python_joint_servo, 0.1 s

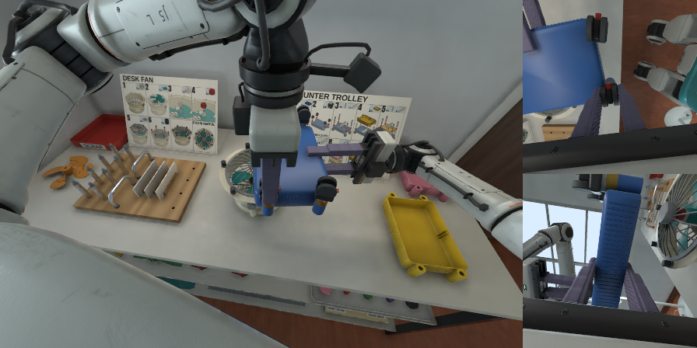R joints 70 13 -86 40 -10 89 -15, 492 57 278, -44 90 2, -1 2 -100, 44. L joints 100 32 -74 118 -73 104 -158, 342 100 329, 0 0 -100, -92 -38 0, 27. Torso joints 371. Base. Head 23 48. Camera 143 31 599, 62 26 -74, 39 -92 0
right.servo_j([1.229, 0.228, -1.501, 0.695, -0.183, 1.545, -0.258])
right.gripper.move(0.044)
left.servo_j([1.737, 0.560, -1.289, 2.058, -1.268, 1.822, -2.761])
left.gripper.move(0.027)
torso.move(0.371)
base.move(0.000, 0.000, 0.000)
head.move(0.401, 0.837)

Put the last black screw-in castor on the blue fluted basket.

right.servo_j([1.227, 0.235, -1.500, 0.709, -0.186, 1.531, -0.268])
right.gripper.move(0.035)
left.servo_j([1.738, 0.559, -1.288, 2.057, -1.267, 1.822, -2.757])
left.gripper.move(0.052)
